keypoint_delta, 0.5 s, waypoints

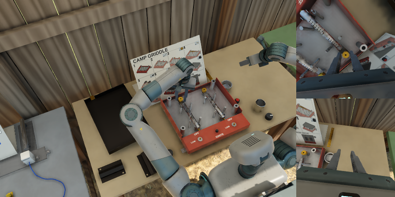R 480 1048 961, -21 82 53, 93 0 37, 39. L 124 1163 815, -1 100 1, -98 -1 21, 34. Base. Camera 1239, -4 82 58, 100 5 0

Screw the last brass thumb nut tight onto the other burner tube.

R500500500500501500500500500 L501493501503501490497501508 B500500500
